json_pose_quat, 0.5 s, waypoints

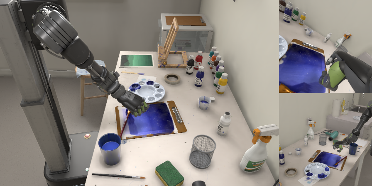R 382 -298 841, 15 7 -99, 86 -50 9, 14, tips 19 30 97, 20 71 97, 6 50 71, -12 47 64, -26 44 58. Camera 260 -998 1488, 14 78 -61, 98 -18 0
{"arm": {"position": [0.382, -0.298, 0.841], "rotation": [0.005, 0.862, 0.499, 0.082], "gripper": 0.014, "thumb": [0.019, 0.030, 0.097], "index": [0.020, 0.071, 0.097], "middle": [0.006, 0.050, 0.071], "ring": [-0.012, 0.047, 0.064], "little": [-0.026, 0.044, 0.058]}}

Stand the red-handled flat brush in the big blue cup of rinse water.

{"arm": {"position": [0.317, -0.294, 0.798], "rotation": [0.001, 0.833, 0.553, 0.000], "thumb": [0.018, 0.030, 0.097], "index": [0.020, 0.070, 0.098], "little": [-0.026, 0.044, 0.059]}}
